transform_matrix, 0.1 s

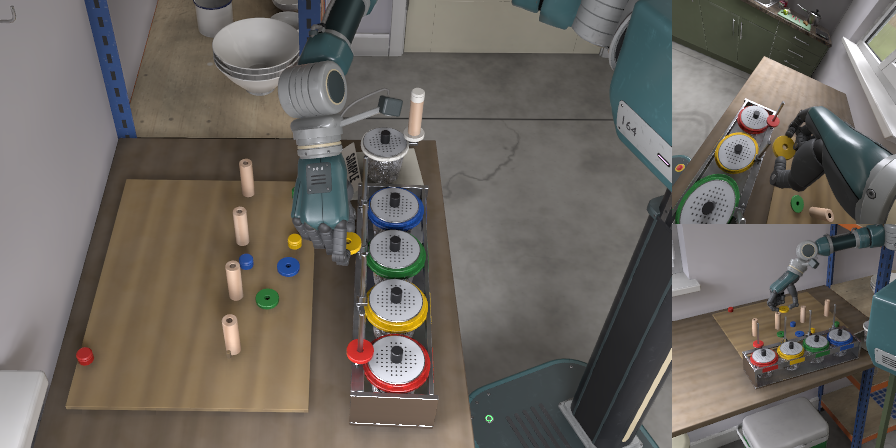R 519 -54 201, -21 12 -97, 49 87 0, 19, tips 17 23 106, 17 70 108, 6 43 68, -10 41 60, -21 40 54. Base. Camera 829 629 1047, -27 -63 -73, -92 38 1
matrix: -0.844 0.492 -0.214 0.519 0.476 0.871 0.125 -0.054 0.248 0.003 -0.969 0.201; gripper: 0.019; thumb: 0.017 0.023 0.106; index: 0.017 0.070 0.108; middle: 0.006 0.043 0.068; ring: -0.010 0.041 0.060; little: -0.021 0.040 0.054
base: 0.000 0.000 0.000

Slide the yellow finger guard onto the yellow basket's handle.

matrix: -0.842 0.495 -0.214 0.520 0.479 0.869 0.125 -0.055 0.248 0.003 -0.969 0.201; gripper: 0.016; thumb: 0.017 0.024 0.105; index: 0.017 0.066 0.107
